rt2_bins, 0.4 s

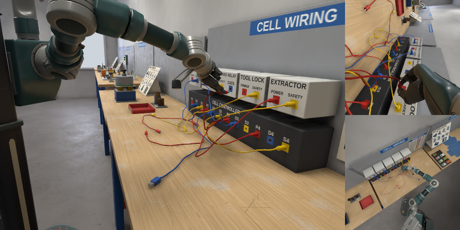R 313 -652 218, 48 -62 -62, 80 60 2, 0, tips 14 38 123, 17 59 125, 7 45 63, -10 43 56, -22 41 51. Base. Camera -490 -848 339, 87 42 -25, 44 -90 1

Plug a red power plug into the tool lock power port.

0 181 102 119 128 129 151 255 128 128 128 128 129 128 128 128 128 128 128 128 128 128 128 128 128 128
